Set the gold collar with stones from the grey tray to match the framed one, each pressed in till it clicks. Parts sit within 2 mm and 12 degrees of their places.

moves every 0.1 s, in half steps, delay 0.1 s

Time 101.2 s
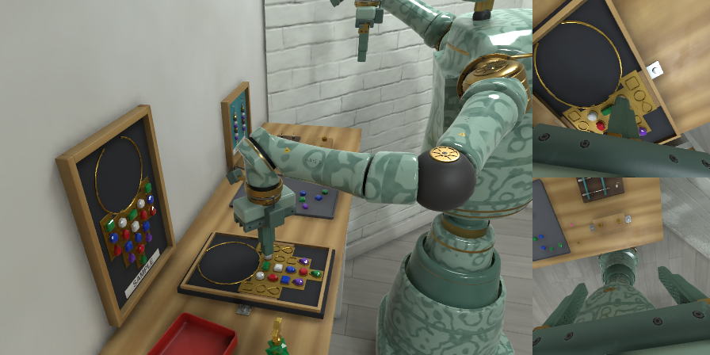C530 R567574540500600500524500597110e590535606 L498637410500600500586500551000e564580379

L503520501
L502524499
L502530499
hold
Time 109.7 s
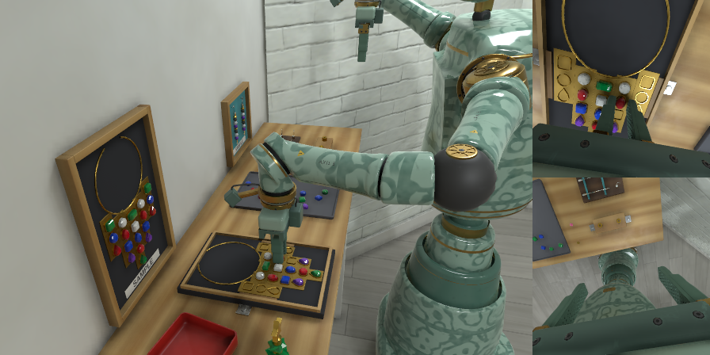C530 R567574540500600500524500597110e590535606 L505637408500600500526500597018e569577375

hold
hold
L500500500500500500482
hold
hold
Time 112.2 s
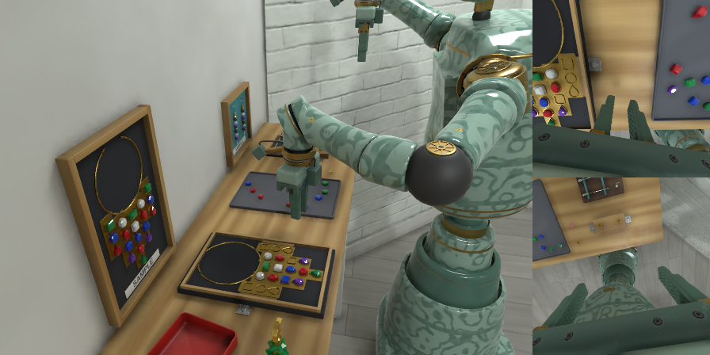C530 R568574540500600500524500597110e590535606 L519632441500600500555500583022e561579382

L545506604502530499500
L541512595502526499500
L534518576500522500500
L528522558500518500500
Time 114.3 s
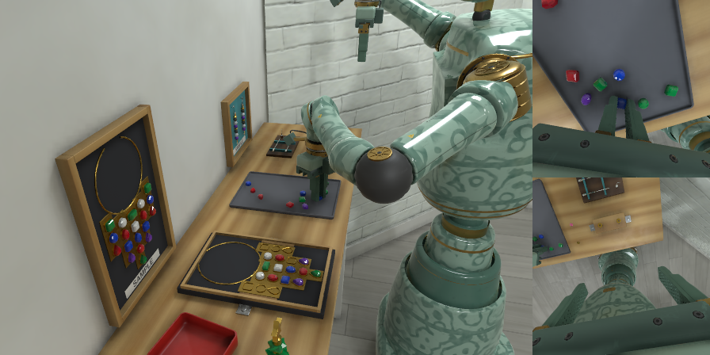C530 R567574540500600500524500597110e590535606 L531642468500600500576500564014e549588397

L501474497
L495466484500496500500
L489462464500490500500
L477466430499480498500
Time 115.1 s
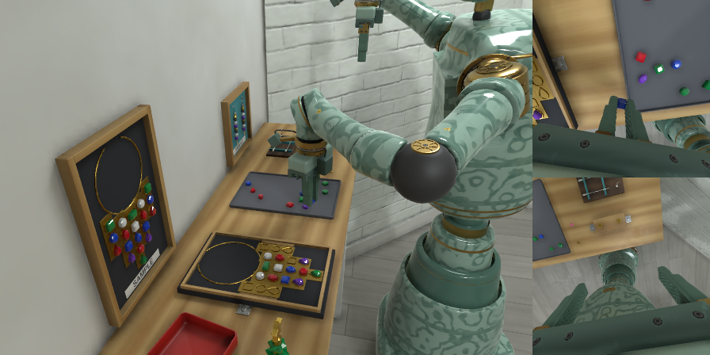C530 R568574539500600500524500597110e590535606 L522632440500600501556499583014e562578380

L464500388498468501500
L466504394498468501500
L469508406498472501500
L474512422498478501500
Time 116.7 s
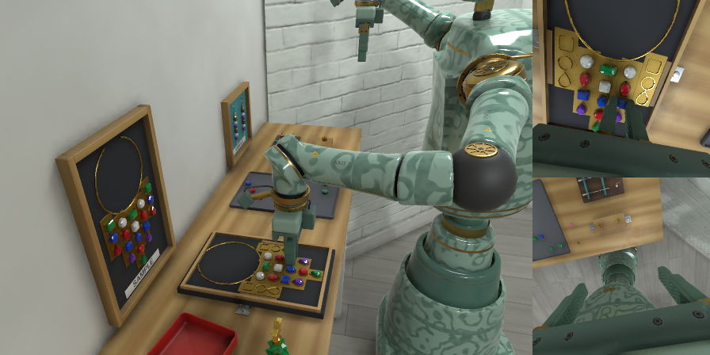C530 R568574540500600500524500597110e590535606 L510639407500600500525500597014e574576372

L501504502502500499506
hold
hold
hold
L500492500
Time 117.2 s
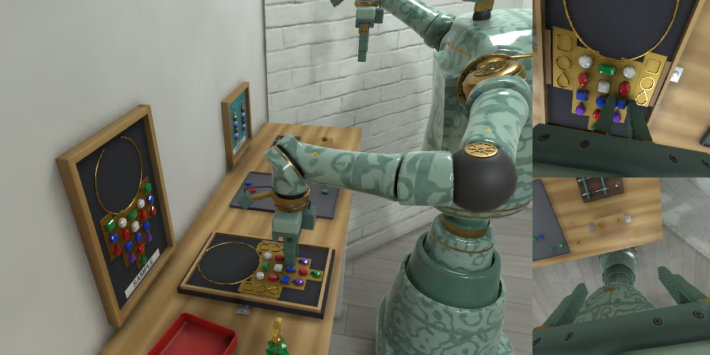C530 R568574540500600500524500597110e590535606 L510640407500600501525499597020e574576372

L500482500
L500484500
hold
hold
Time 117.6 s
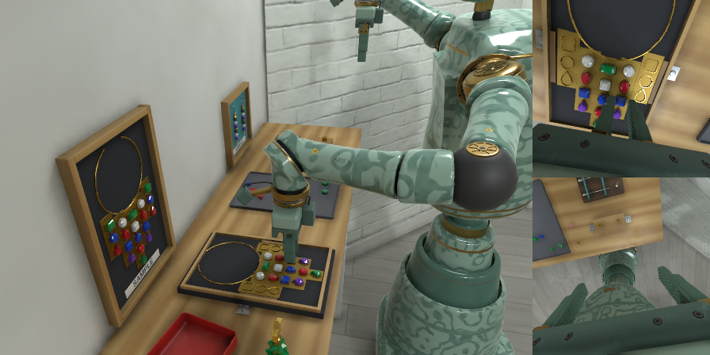C530 R568574540500600500524500597110e590535606 L510637407500600501525499597020e574576372

L500500500500500500480
hold
hold
hold
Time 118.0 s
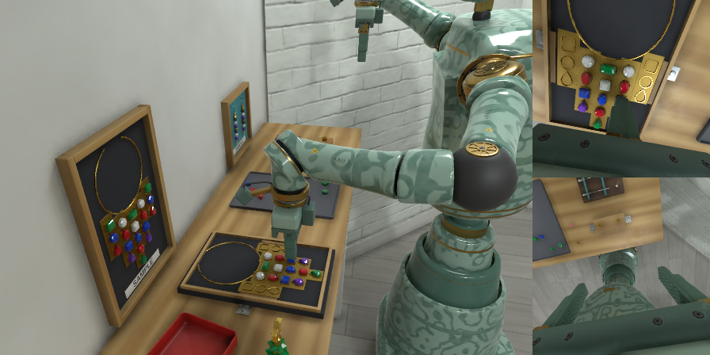C530 R567574540500600500524500597110e590535606 L510637407500600501525499597000e574576372

L502500499
L502510499
L503520501
L503526501
L502532499
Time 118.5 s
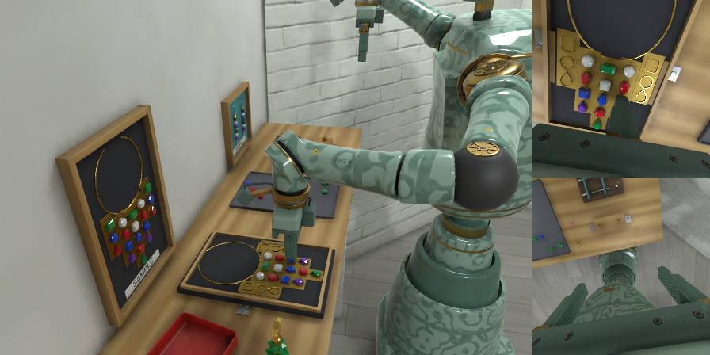C530 R568574540500600500524500597110e590535606 L510638407499600501525500597000e574576372

hold
hold
hold
hold
L500508500
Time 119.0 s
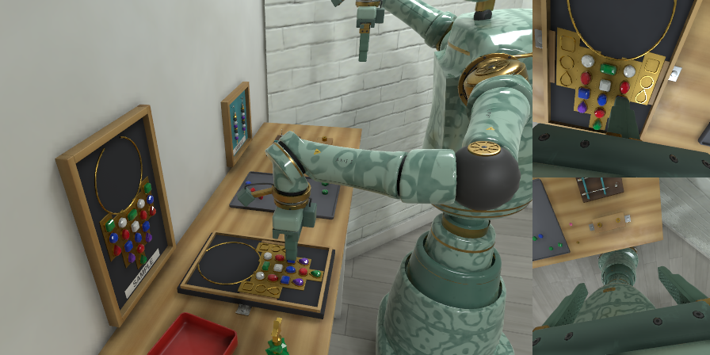C530 R568574540500600500524500597110e590535606 L510638407499600501525500597000e574576372

L502486503
L504474517500498500500
L506472536498494501519
L512478571500490500500
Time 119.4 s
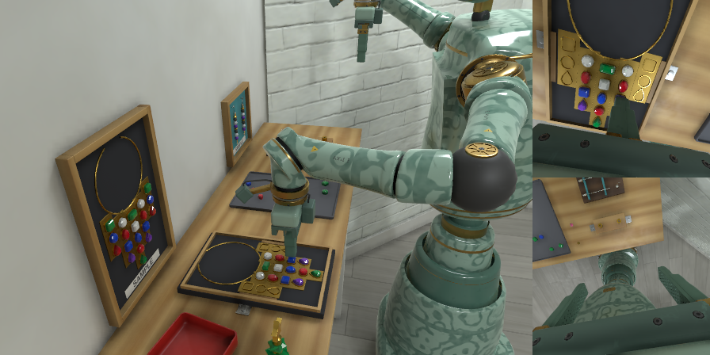C530 R567574539501600500524500597110e590535606 L511635409500600500524500597000e573576372

L516486599500486500500
L518492610500482500500
L519496611500482500500e450506537
L520500610500482500500
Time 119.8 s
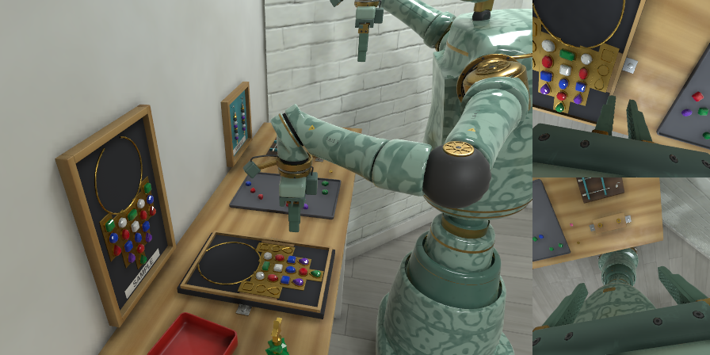C530 R567574540500600500524500597110e590535606 L514632431500600500512500599019e563578379

L519502611502482499500
L516506604502484499500
L516512592501486502500
L515520576501488502500
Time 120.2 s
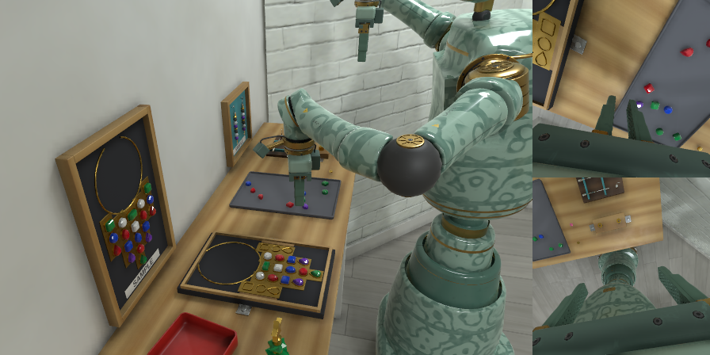C530 R567574540500600500524500597110e590535606 L518633454500600500500500600019e551580391

L513522561502490499500
L507522541502494499500
L505522523
L504514510501498502500
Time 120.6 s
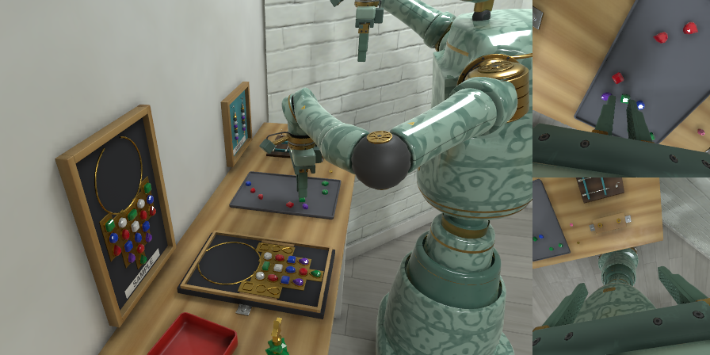C530 R567574540500600500524500597110e590535606 L520639466500600500493500600019e547583398

hold
hold
hold
hold
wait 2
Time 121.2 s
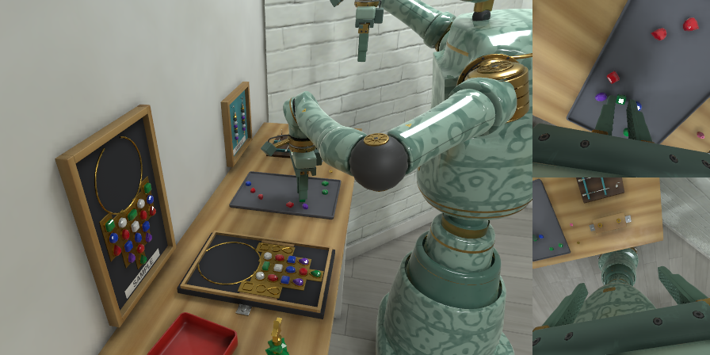C530 R567574540500600500524500597110e590535606 L520639466500600500493500600019e547583398

hold
L501512497500498500500
L501522497500496500500
L500516500
L501504502500500500488
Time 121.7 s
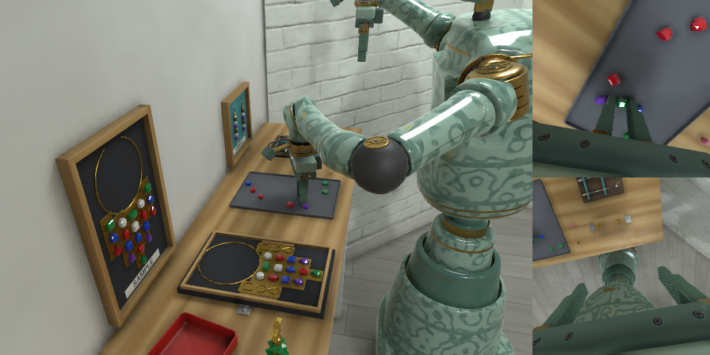C530 R567574540500600500524500597110e590535606 L520643466500600500491500600019e547585398

hold
hold
hold
L500498500
L500486500
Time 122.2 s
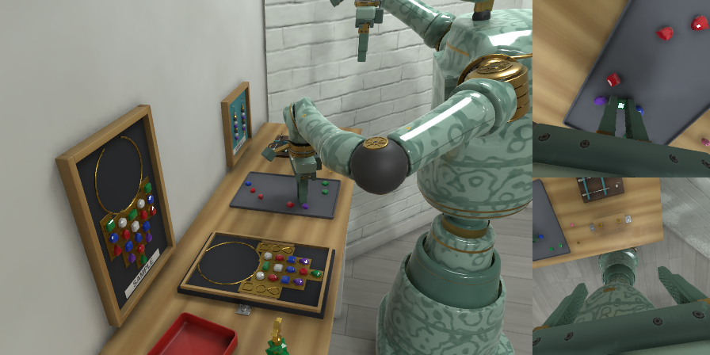C530 R567574540500600500524500597110e590535606 L520642466500600500491500600014e547585398

L501472497
L494464483500502500500
L485464462500504500500
L473468427500508500500
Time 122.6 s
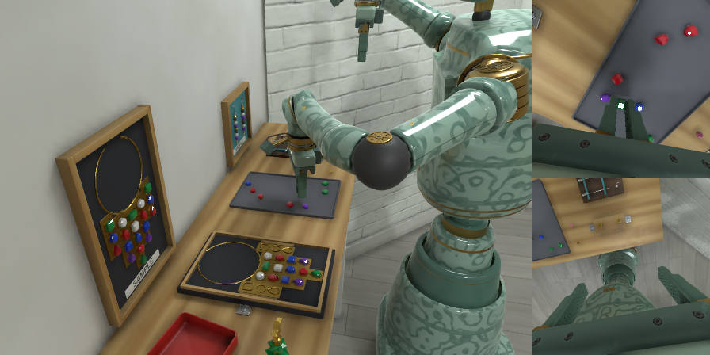C530 R567574540500600500524500597110e590535606 L518636462500600500493500600014e548581395

L460476395499514498500
L453486381499516498500
L453496381500514500500
L454500382498514501500
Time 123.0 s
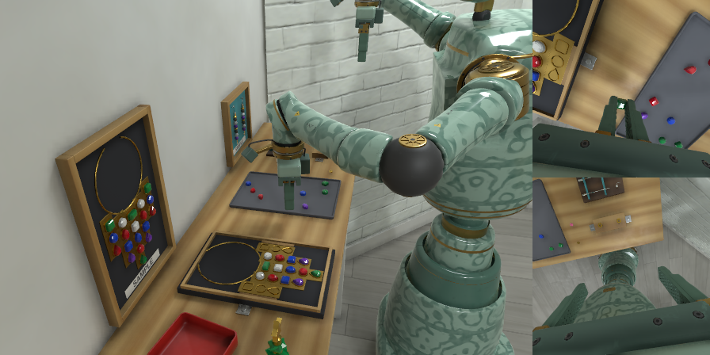C530 R567574540500600500524500597110e590535606 L507632434500600501505499600014e558578384

L455500381498516501500
L454498380498516501500
L453500381498516501500
L456504390498514501500
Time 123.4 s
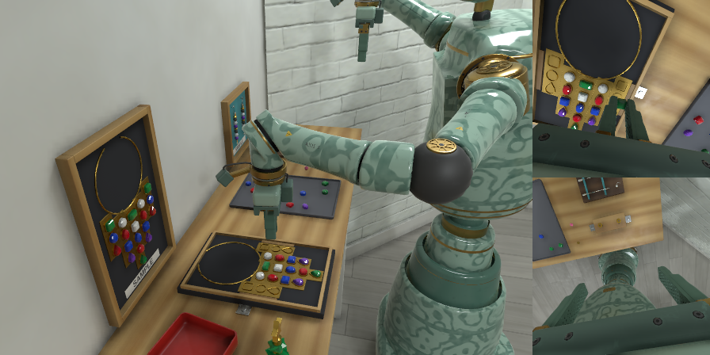C530 R567574539500600500524500597110e590535606 L497632408500600501517499599014e563578379

L461508402498512501500
L467512419498512501500
L475516438498510501500
L483518459
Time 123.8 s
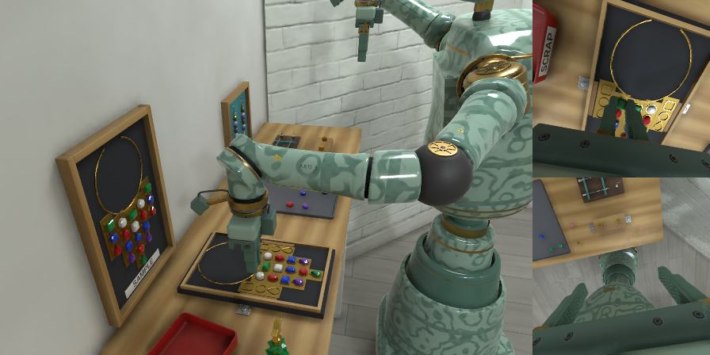C530 R567574539500600500524500597110e590535606 L491635393500600501524499597014e563579380

L489516476498502501500
L496508490
L500502500
hold
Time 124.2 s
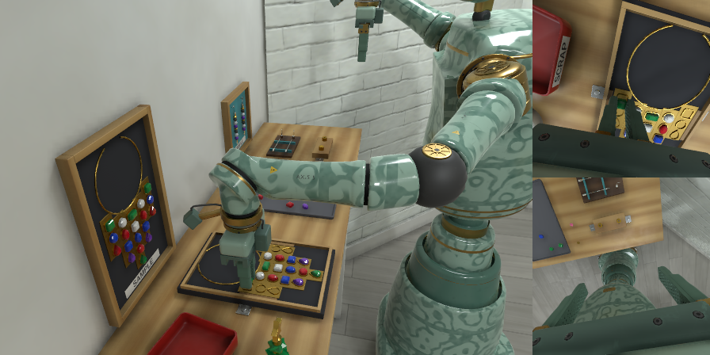C530 R567574540500600500524500597110e590535606 L489637390500600500525500597014e562580381

hold
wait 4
L498506501
L498512501
L500510500500502500500
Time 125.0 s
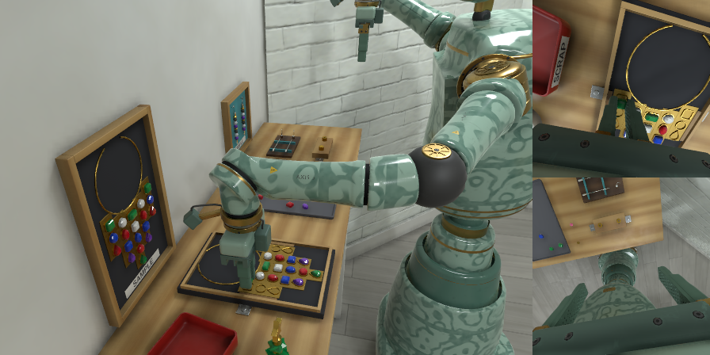C530 R567574540500600500524500597110e590535606 L489638390500600500525500597014e561580381

L500508500
L501504502
L501502502500500500510
L500502500500500500506
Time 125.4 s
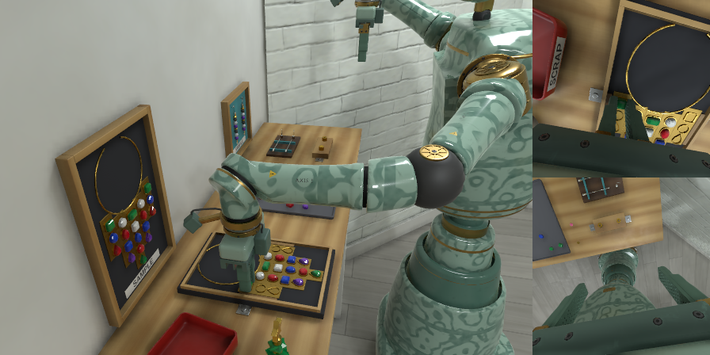C530 R568574540500600500524500597110e590535606 L489639390500600500526500597024e561581381

hold
hold
hold
L500490500
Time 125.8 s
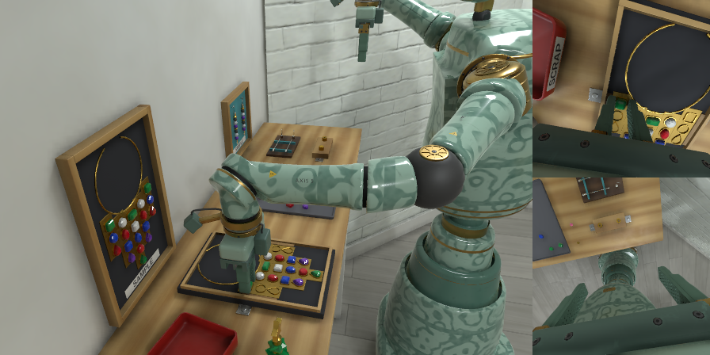C530 R568574540500600500524500597110e590535606 L489639390500600500526500597020e561581381

L500482500
L502484499
hold
hold
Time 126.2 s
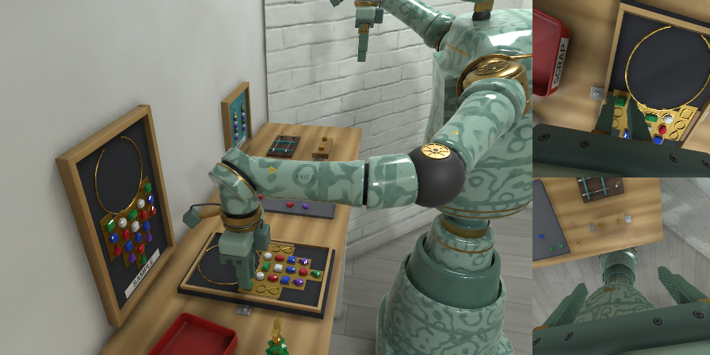C530 R568574540500600500524500597110e590535606 L489637390500600500526500597020e562580381

L501500502500500500480
hold
hold
hold
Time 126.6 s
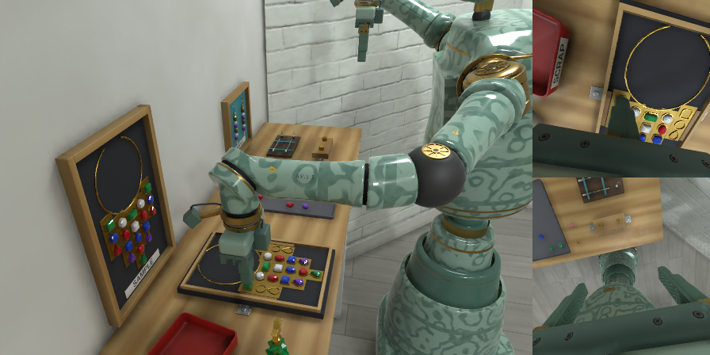C530 R567574540500600500524500597110e590535606 L489637390500600500526500597000e562580381

L502500499
L502510499
L500520500
L500524500
L500530500
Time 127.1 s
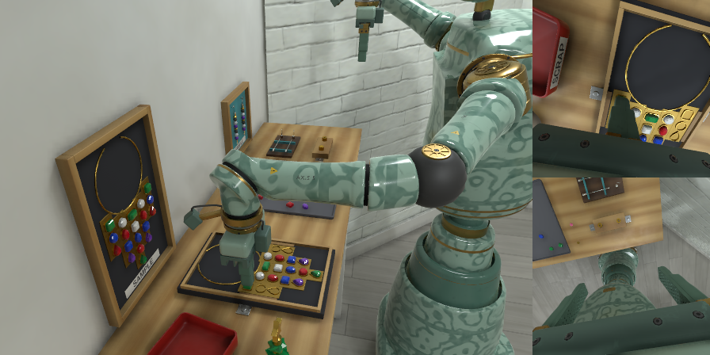C530 R568574540500600500524500597110e590535606 L489638390499600500526500597000e562580381

L500528500501500497500
hold
hold
hold
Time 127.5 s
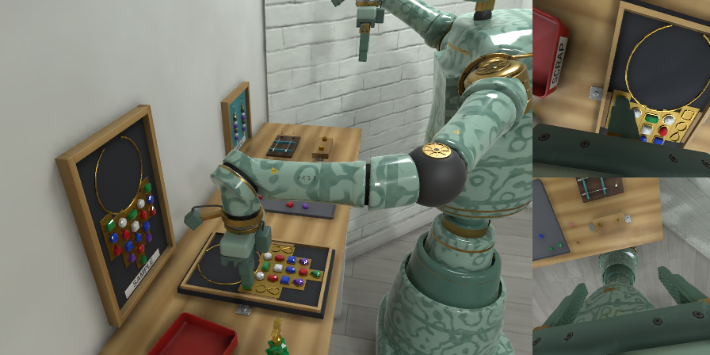C530 R568574540500600500524500597110e590535606 L489638390499600500525500597000e561580381

L500506500
L501484502
L505472516
L516470537500502500522
L528476570500504500500
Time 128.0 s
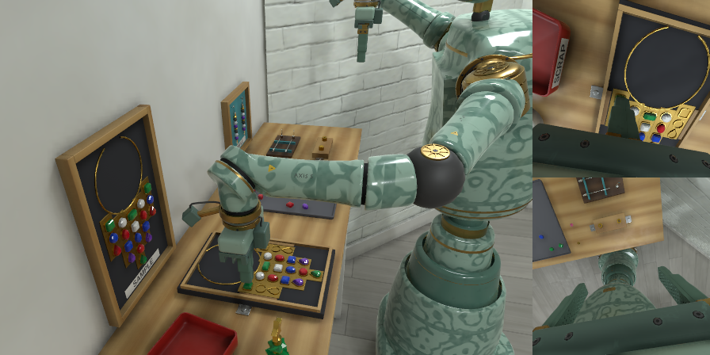C530 R567574539501600500524500597110e590535606 L490634392500600500526500597000e562579380

L536484598500506500500
L541494609500508500500
L543498612502508499500
L543498612502506499500
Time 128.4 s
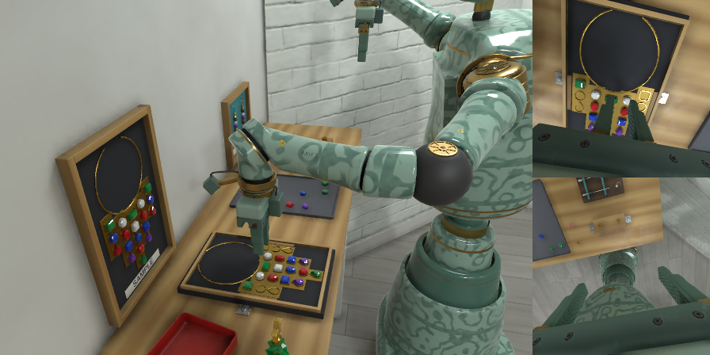C530 R567574540501600500524500597110e590535606 L498632413500600499531501595022e562579380

L543498612502506499500
L543500612502508499500
L543500612502508499500
L543500612502508499500
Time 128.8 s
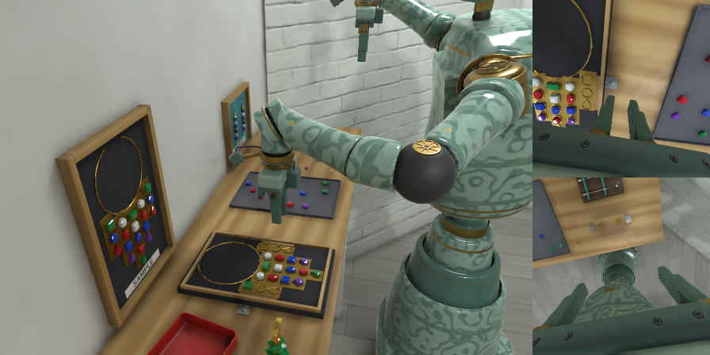C530 R567574539500600500524500597110e590535606 L509632441500600500536500593022e556580386

L542500611500508500500
L540506605500506500500
L537512595502506499500
L529518576
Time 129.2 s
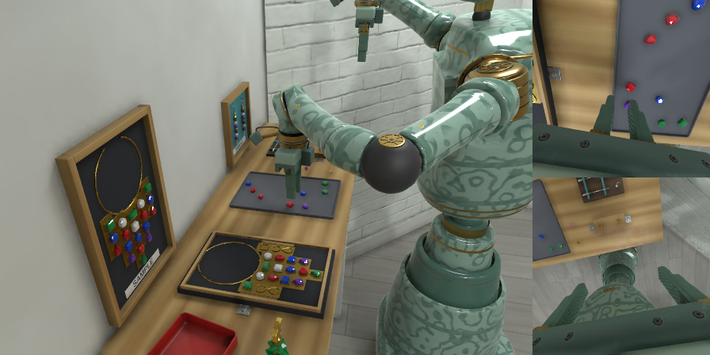C530 R567574540500600500524500597110e590535606 L517633464500600499541501591022e547582398

L523524559503504501500
L517524539
L511522524
L505514511
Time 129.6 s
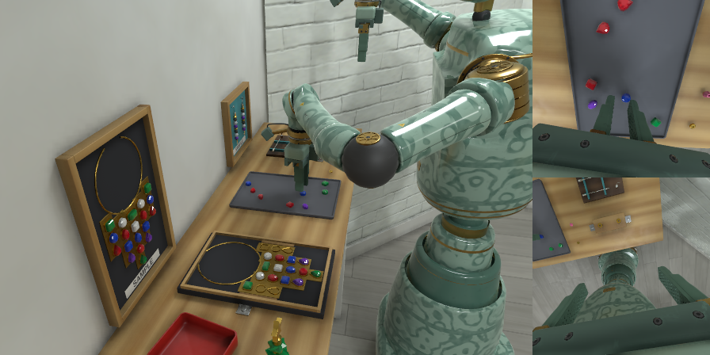C530 R567574540500600500524500597110e590535606 L521638473500600500543500590022e544585404

hold
L502500499
hold
hold
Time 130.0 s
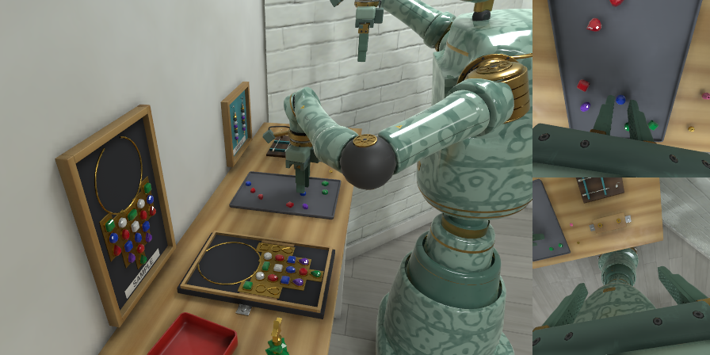C530 R567574540500600500524500597110e590535606 L521639474500600500543500590022e544586404

hold
L500512500500502500500
L500522500500504500500
L502516499
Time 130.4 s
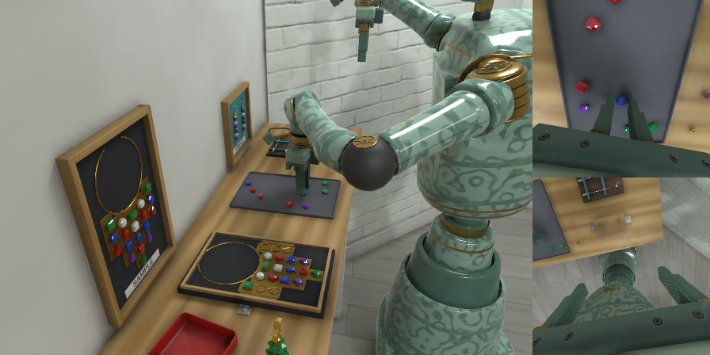C530 R567574540500600500524500597110e590535606 L521642474500600500544500590022e544587404

L502504499500502500486
hold
hold
hold
L501496502
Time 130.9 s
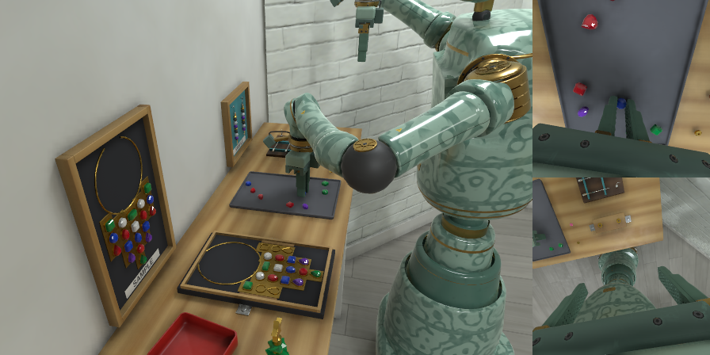C530 R567574540500600500524500597110e590535606 L521643474500600500545500589014e544588404

L501486502
L501472497
L496464483
L489464464
